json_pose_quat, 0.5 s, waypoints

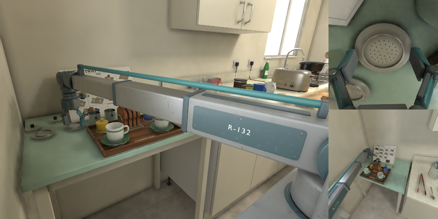R 976 304 21, 0 0 -100, -71 -70 0, 82. Base. Camera 20 427 398, 77 -55 -33, -58 -82 1
{"arm": {"position": [0.976, 0.304, 0.021], "rotation": [0.002, 0.922, -0.386, 0.000], "gripper": 0.082}, "base": [0.000, 0.000, 0.000]}

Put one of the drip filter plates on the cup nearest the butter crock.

{"arm": {"position": [0.976, 0.304, 0.019], "gripper": 0.055}}
